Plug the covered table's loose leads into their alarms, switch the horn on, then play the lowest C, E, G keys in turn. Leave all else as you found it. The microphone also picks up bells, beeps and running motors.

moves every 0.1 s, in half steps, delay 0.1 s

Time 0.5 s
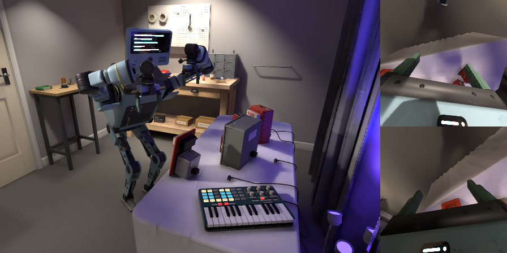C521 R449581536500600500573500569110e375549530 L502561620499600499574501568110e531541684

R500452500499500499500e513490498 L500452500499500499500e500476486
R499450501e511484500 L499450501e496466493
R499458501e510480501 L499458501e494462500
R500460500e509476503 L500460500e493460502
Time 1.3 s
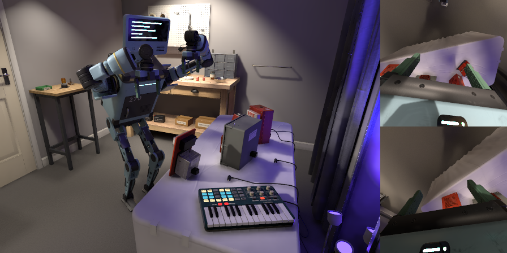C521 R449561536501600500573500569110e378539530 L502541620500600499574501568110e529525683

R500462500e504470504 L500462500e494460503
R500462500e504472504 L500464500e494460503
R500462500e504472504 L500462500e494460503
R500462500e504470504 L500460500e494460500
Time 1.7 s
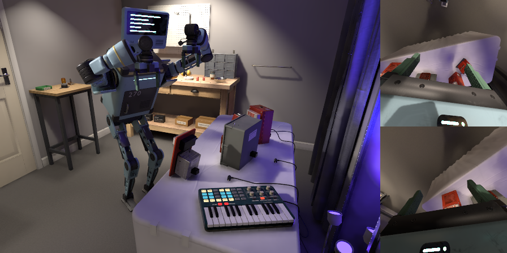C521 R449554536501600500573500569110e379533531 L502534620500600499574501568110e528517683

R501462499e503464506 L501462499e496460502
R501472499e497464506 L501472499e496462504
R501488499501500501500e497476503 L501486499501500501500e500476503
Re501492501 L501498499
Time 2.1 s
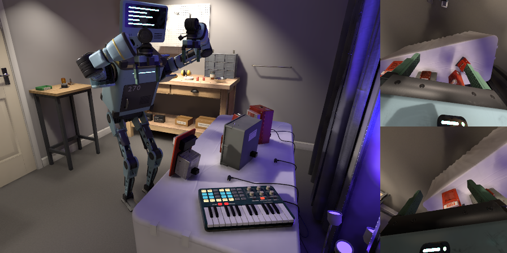C521 R449548536500600500573500569110e379526532 L502527620500600499574501568110e527509684

R501502499
hold
hold
hold
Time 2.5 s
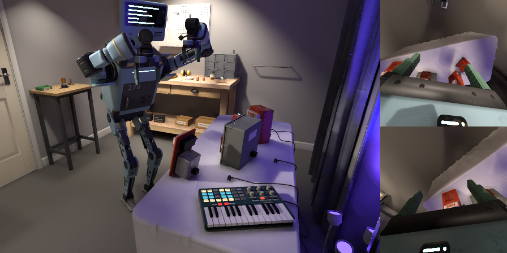C521 R449548536500600500573500569110e379526532 L502528620499600500574501568110e527510684

B500500501
B501499505
B502497511
B504495518
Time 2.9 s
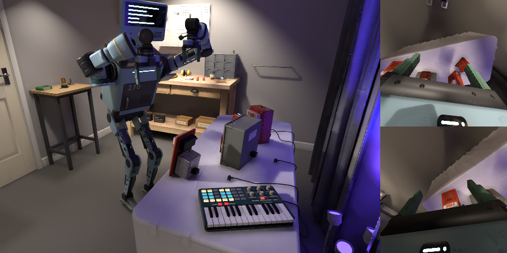C521 R451548536500600500572500570110e381526531 L503528621499600499573501569110e527510685

B506494525
B507493531
B508491537
B509489543
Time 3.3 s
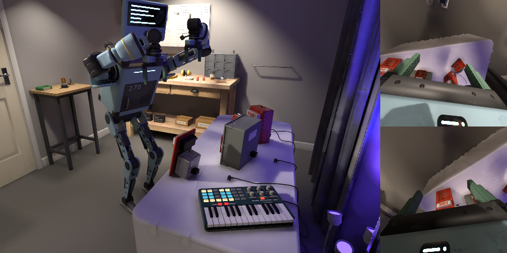C521 R464548538500600500564500577110e393526526 L507528627499600499565501576110e524510692

B511488549
R499500498 B512487554
B513486559
B514485565
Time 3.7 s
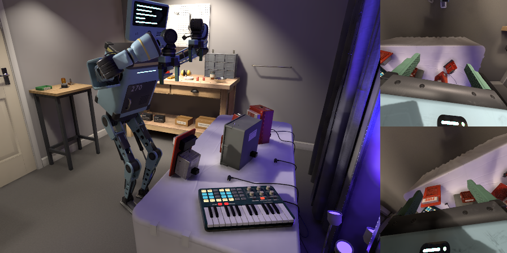C521 R481548542500600500552500585110e415526520 L511528637500600499553501585110e518510705

B515484568
B517483572
B518482576
B518482579
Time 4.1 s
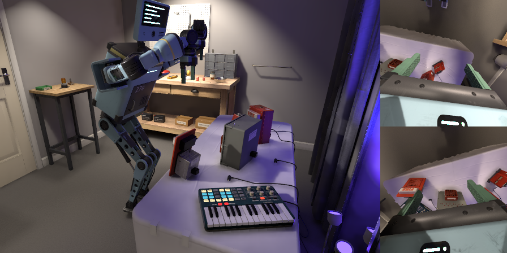C521 R509548555500600500530500595110e446526517 L514528654500600499531501595110e506510720

B518481581
B518481582
B519481584
B520480585
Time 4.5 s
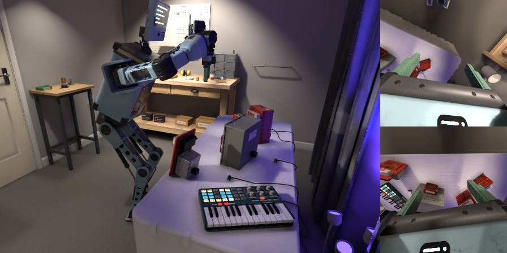C521 R530548572500600500508500600110e481526523 L513527670500600499510501600110e489510735

B520480586
B519480585
B519481584
B519481583
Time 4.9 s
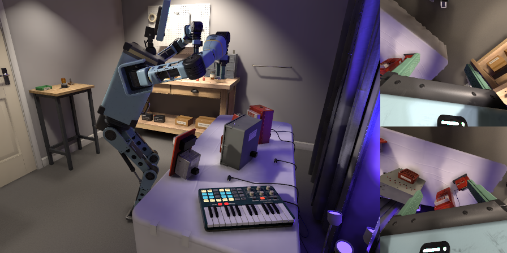C521 R550548597500600500483500599110e514526537 L509528688500600499484501599110e469510744

B519481582
B518482579
B517482575
B516483572
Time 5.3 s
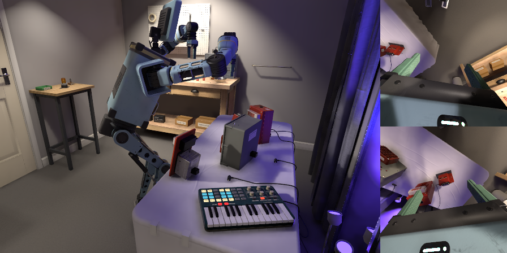C521 R562548625499600500460500592110e542526558 L500528703500600499461501592110e448510748

B515484569
B514485566
B513486561
B512487554
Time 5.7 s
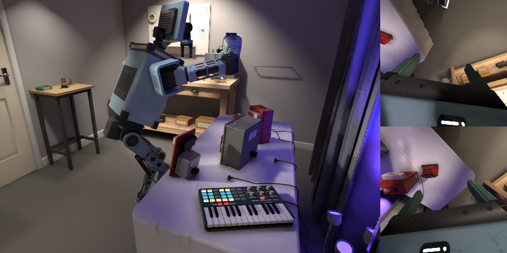C521 R566548652500600500441500581110e560526580 L489528715501600499442501581110e430510748

B511488550
B510489544
B509490539
B507492532
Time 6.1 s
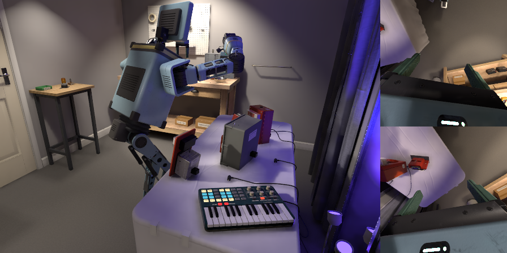C521 R566548668500600500431500572110e570526597 L482528720501600499432501573110e419510745

B505494526
B504496519
B503497513
B501498506
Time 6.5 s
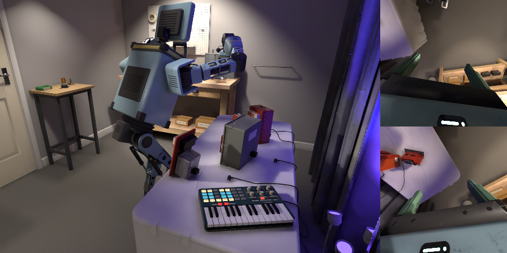C521 R566548674500600500427500569110e573526605 L479528722501600499428501569110e413510744

hold
hold
hold
hold
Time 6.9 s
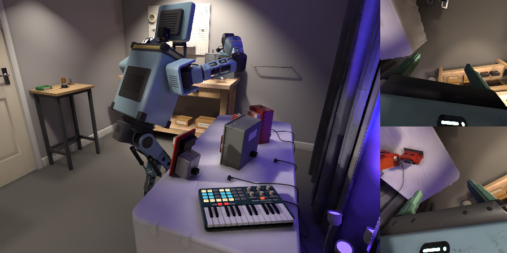C521 R566548674500600500427500569110e574526605 L479528722501600499428501569110e413510743

hold
hold
hold
R499500501500544500500e495464486
R499500501500590500500e488432470
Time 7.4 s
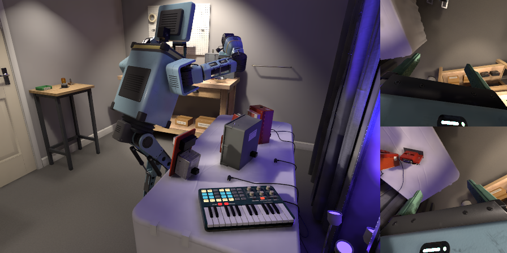C521 R566548675500600500436500577110e573524604 L479528722501600499428501569110e413510743

R500498500500610500500e484430471
R500500497500610500500
R500498500501608501500e493476490
R500500500501610501500
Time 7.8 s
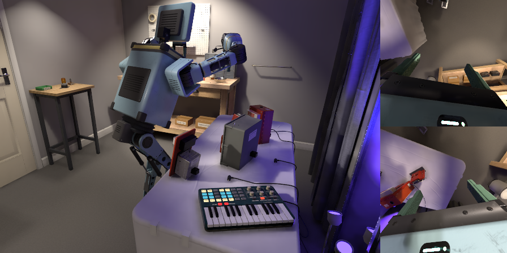C521 R565548675500600500512500599110e571513600 L479527722501600499428501569110e413510743

R500500500500610500500
R500502500500610500500
R500500500500610500500e493482496
R500500500500608500500
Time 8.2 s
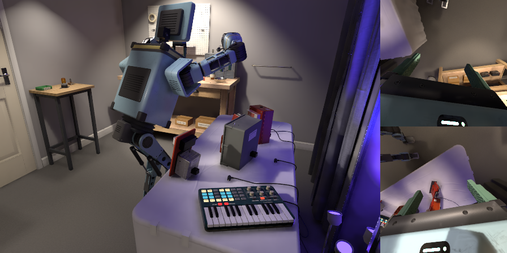C521 R566548675500600500574500567110e570510599 L479528722501600499428501569110e413510743

R500498500500608500500
R500500500500608500500
R500500500500608500500
R499500501500606500500
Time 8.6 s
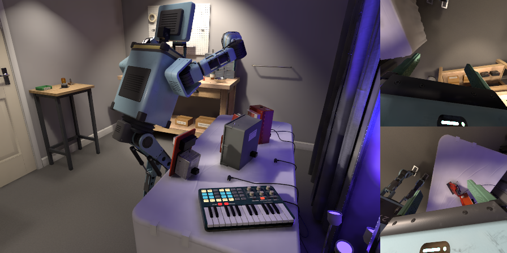C521 R566548674500600500600500492110e568507598 L479528722501600499428501569110e413510743

R500500500500606500500
R500498500500608500500
R500500500500610500500e489480497
R502502496500606500500
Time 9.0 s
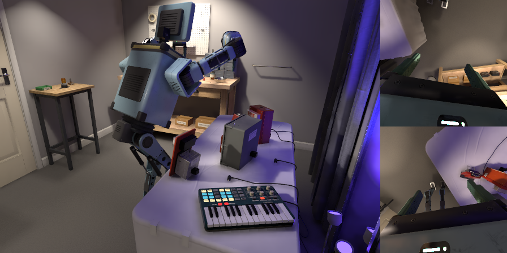C521 R566548674500600500556500417110e567504598 L479528722501600499428501569110e413510743

R515510469503582497500
R533520436506554494500
R543526415507540493500e525528407
R545528411504536493497e522536407
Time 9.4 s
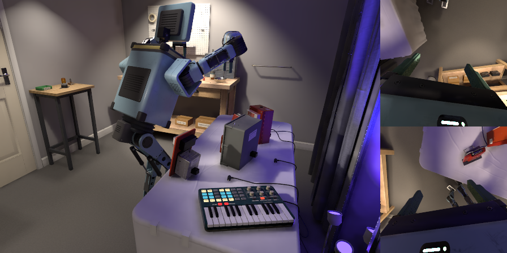C521 R571552663504600503511503401110e569506584 L479527722501600499428501569110e413510743

R545528411503534492500e518542411
R545528411502534490500e514550413
R545528408502536490500e506548414
R546528406502536490500
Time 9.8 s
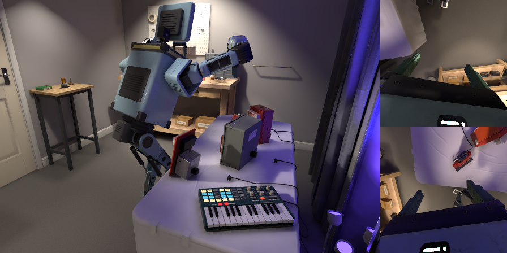C521 R580557646510599504488505401107e572516565 L479528722501600499428501569110e413510743

R546528406500534489500e495550422
R546530406499534490500
R546530406499536490500
R545528405497536489497
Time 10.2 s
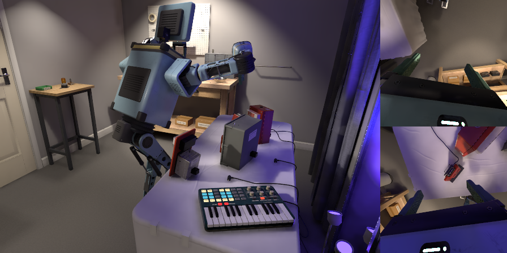C521 R590563626519598501463508407107e570527548 L479528722501600499428501569110e413510743

R543530406495534489500
R542532405495534489500
R542532405493534490500
R541532406493534490500
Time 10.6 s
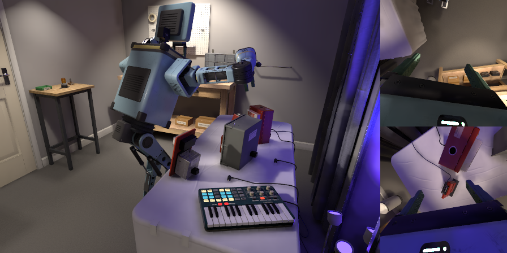C521 R600570605526596492441509420104e565537536 L479528722501600499428501569110e413510743

R539532408492534491500
R538530409490534490497
R536530410489534491500
R535532412487536493500
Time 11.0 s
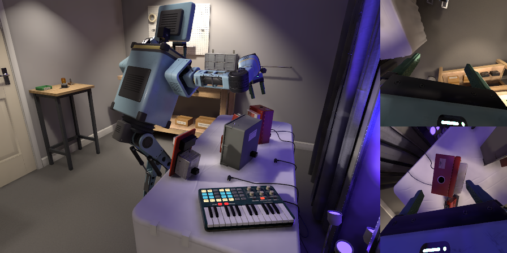C521 R608577585529593479423509437101e560544528 L479528722501600499428501569110e413510743

R532532415487534493500
R530532416487534493500
R526532420487534495500
R525532421486534497497
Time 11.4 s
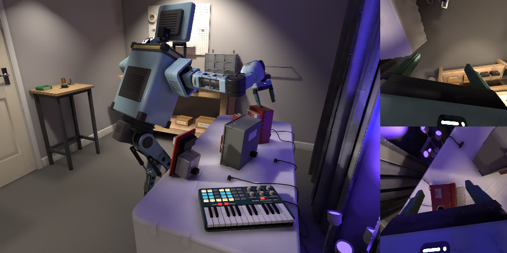C521 R615584566526590464410509458101e556548524 L479528722501600499428501569110e413510743

R522530424484532498500
R519530427484532498500
R517532428484534498500
R516530433483534500500
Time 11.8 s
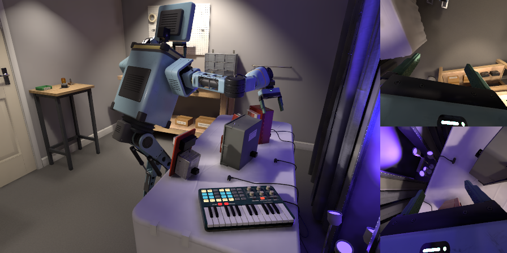C521 R620590550516584449402507481098e556548524 L479528722501600499428501569110e413510743

R514530437484532501500
R513530441486532502497
R509530442484532504500
R507530444483532505500
